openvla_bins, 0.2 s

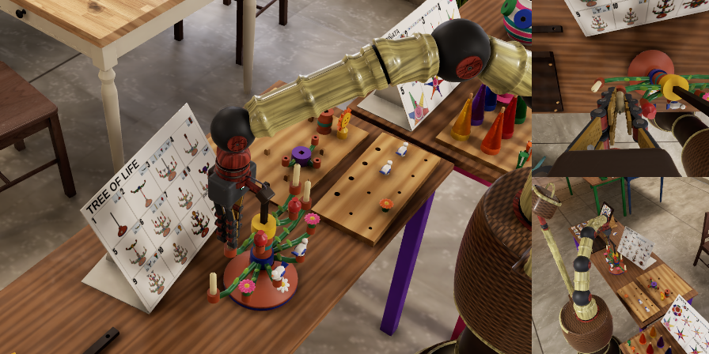R -71 115 1498, -5 72 69, 58 -54 60, 11. Base. Camera 1387, 4 -72 -69

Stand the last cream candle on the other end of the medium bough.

128 128 128 128 129 129 14 128 128 128
